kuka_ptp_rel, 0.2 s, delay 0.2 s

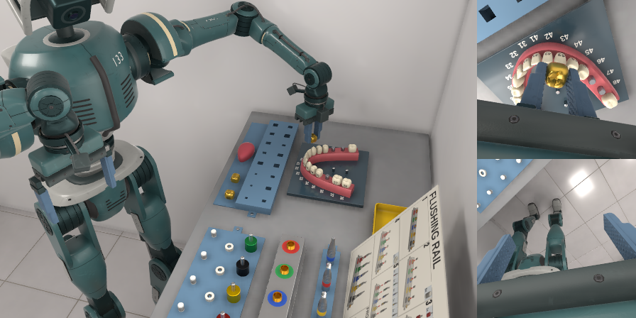R joints 126 55 -100 118 -62 98 -116, 358 -213 370, 0 0 -100, 0 -100 0, 110. L joints 56 87 -73 94 87 -73 -7, 368 522 107, 0 0 -100, 25 97 0, 25. Torso joints 501. Base. Camera 982 -467 923, -54 58 -62, 74 67 -3

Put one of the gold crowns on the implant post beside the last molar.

R: PTP_REL {A1 0.17, A2 -0.05, A3 0.11, A4 -0.24, A5 0.21, A6 0.24, A7 -0.10}
L: PTP_REL {A1 6.33, A2 -5.29, A3 -4.69, A4 -11.83, A5 0.56, A6 -1.27, A7 11.63}
L: GRIP(0.5)
SET_torso({t1 -2.0})
